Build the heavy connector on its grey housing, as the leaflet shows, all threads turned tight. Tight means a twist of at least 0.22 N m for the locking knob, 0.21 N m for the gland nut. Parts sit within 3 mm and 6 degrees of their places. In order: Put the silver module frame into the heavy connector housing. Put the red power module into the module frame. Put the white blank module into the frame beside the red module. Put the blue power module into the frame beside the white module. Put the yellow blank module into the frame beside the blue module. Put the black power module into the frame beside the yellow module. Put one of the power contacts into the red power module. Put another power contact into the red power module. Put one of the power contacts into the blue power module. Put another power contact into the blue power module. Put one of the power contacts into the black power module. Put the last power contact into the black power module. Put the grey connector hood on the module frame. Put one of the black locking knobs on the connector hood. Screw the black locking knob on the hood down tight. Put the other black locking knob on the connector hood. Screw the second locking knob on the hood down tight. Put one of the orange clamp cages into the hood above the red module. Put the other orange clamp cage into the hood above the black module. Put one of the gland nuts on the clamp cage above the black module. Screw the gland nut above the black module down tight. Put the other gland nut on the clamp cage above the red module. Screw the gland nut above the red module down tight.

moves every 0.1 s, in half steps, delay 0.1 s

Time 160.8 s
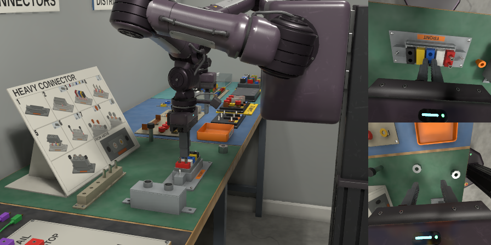C515 R514587598500600500596500471047e568494642 L504603539501600499472500404007e482504475

hold
L501500497500500500500
hold
hold
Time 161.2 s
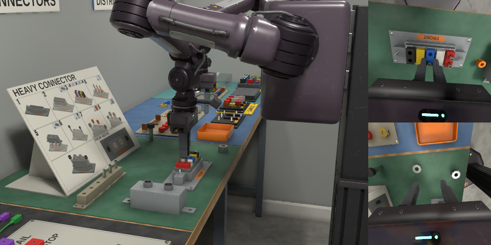C515 R514587598500600500596500471047e568494642 L504603539501600499472500404015e482504475

hold
hold
L501478497
L497460497500500500506
L476460488e506472476
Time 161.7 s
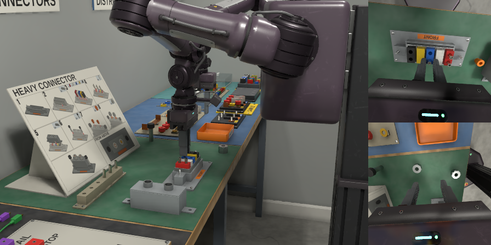C515 R514587598500600500596500471047e568494642 L503599539501600499472499404015e482502474

L450472476
L425486467
L410496460
L404504457501500502500
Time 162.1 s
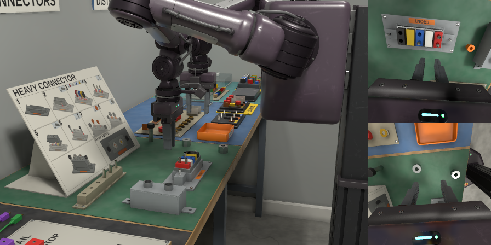C515 R514587598500600500596500471047e568494642 L488595532501600499472500404021e483499464

L407508458
L407510458
L410512460e501504480
L417512463e500502489
